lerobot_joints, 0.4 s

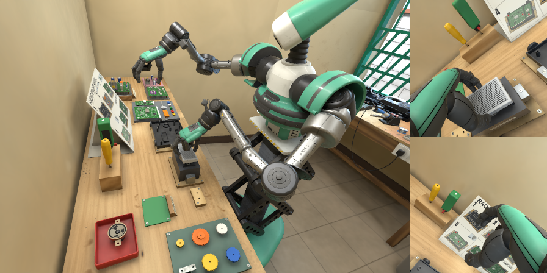R joints 66 55 -36 114 57 -87 34, 538 -227 331, 14 2 -99, 98 13 14, 65, tips 15 7 124, 23 86 126, 6 86 125, -10 40 65, -22 39 59. L joints 55 24 -71 119 19 -98 75, 422 -16 114, 2 -1 -100, -100 1 -2, 52, tips 15 -12 124, 23 -80 125, 6 -79 125, -10 -42 56, -22 -41 51. Torso joints 267. Base. Camera 634 612 630, -34 -76 -55, -93 34 12
{"right_j1.pos": 65.6, "right_j2.pos": 55.2, "right_j3.pos": -35.8, "right_j4.pos": 114.2, "right_j5.pos": 56.8, "right_j6.pos": -86.5, "right_j7.pos": 34.2, "right_grip.pos": 67, "right_thumb_x.pos": 15.4, "right_thumb_y.pos": 6.8, "right_thumb_z.pos": 124.5, "right_index_x.pos": 23.2, "right_index_y.pos": 86.5, "right_index_z.pos": 125.5, "right_middle_x.pos": 6.3, "right_middle_y.pos": 86.2, "right_middle_z.pos": 124.9, "right_ring_x.pos": -10.0, "right_ring_y.pos": 39.9, "right_ring_z.pos": 65.5, "right_little_x.pos": -21.5, "right_little_y.pos": 39.3, "right_little_z.pos": 59.5, "left_j1.pos": 55.0, "left_j2.pos": 24.5, "left_j3.pos": -71.4, "left_j4.pos": 119.2, "left_j5.pos": 18.8, "left_j6.pos": -98.2, "left_j7.pos": 74.9, "left_grip.pos": 55, "left_thumb_x.pos": 15.1, "left_thumb_y.pos": -12.0, "left_thumb_z.pos": 124.5, "left_index_x.pos": 23.0, "left_index_y.pos": -79.5, "left_index_z.pos": 125.2, "left_middle_x.pos": 5.7, "left_middle_y.pos": -79.3, "left_middle_z.pos": 125.1, "left_ring_x.pos": -9.9, "left_ring_y.pos": -41.9, "left_ring_z.pos": 56.2, "left_little_x.pos": -21.7, "left_little_y.pos": -41.4, "left_little_z.pos": 50.9, "t1.pos": 266.6, "forward.pos": 0.0, "left.pos": 0.0, "turn_left.pos": 0.0}

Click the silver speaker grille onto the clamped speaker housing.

{"right_j1.pos": 65.6, "right_j2.pos": 55.2, "right_j3.pos": -35.8, "right_j4.pos": 114.2, "right_j5.pos": 56.9, "right_j6.pos": -86.5, "right_j7.pos": 34.1, "right_grip.pos": 67, "right_thumb_x.pos": 14.8, "right_thumb_y.pos": 6.6, "right_thumb_z.pos": 124.5, "right_index_x.pos": 23.1, "right_index_y.pos": 87.2, "right_index_z.pos": 125.5, "right_middle_x.pos": 6.5, "right_middle_y.pos": 85.7, "right_middle_z.pos": 124.9, "right_ring_x.pos": -10.0, "right_ring_y.pos": 40.0, "right_ring_z.pos": 65.6, "right_little_x.pos": -21.4, "right_little_y.pos": 39.5, "right_little_z.pos": 59.8, "left_j1.pos": 53.0, "left_j2.pos": 25.6, "left_j3.pos": -71.9, "left_j4.pos": 118.2, "left_j5.pos": 17.9, "left_j6.pos": -94.2, "left_j7.pos": 74.9, "left_grip.pos": 40, "left_thumb_x.pos": 18.4, "left_thumb_y.pos": -55.1, "left_thumb_z.pos": 111.3, "left_index_x.pos": 21.5, "left_index_y.pos": -57.1, "left_index_z.pos": 120.2, "left_middle_x.pos": 5.4, "left_middle_y.pos": -56.9, "left_middle_z.pos": 118.1, "left_ring_x.pos": -10.4, "left_ring_y.pos": -41.4, "left_ring_z.pos": 56.7, "left_little_x.pos": -21.1, "left_little_y.pos": -40.6, "left_little_z.pos": 51.6, "t1.pos": 266.6, "forward.pos": 0.0, "left.pos": 0.0, "turn_left.pos": 0.0}
